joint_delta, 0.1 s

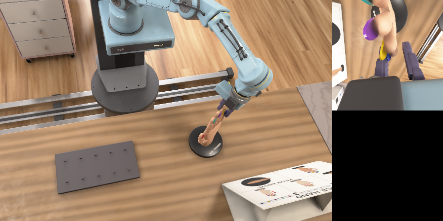R joints -34 58 -29 43 -20 98 48, 699 241 213, 10 -23 -97, -88 -47 2, 24. Torso joints 498. Base. Camera 1141 -175 1129, -46 20 -87, 23 97 10

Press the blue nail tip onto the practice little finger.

R503508500483497512496506
